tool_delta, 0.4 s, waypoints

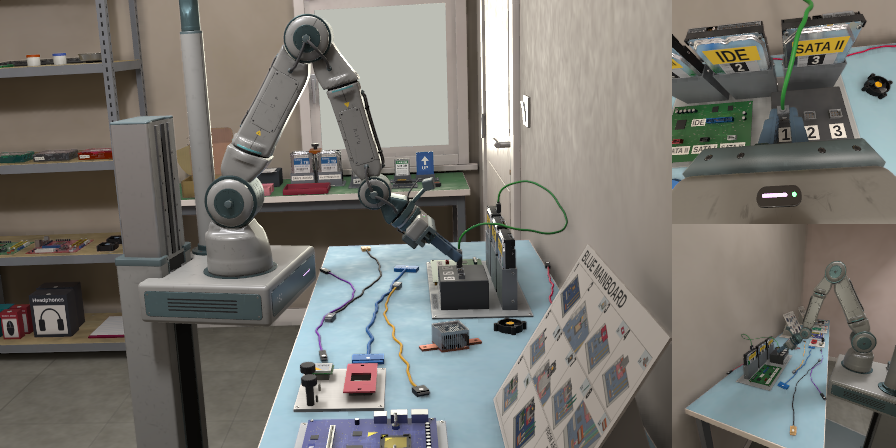R 235 474 1779, 75 66 -6, -8 0 -100, 15. Base. Camera 571, -1 22 98, 100 5 0

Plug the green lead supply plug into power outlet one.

R487500510500499500485
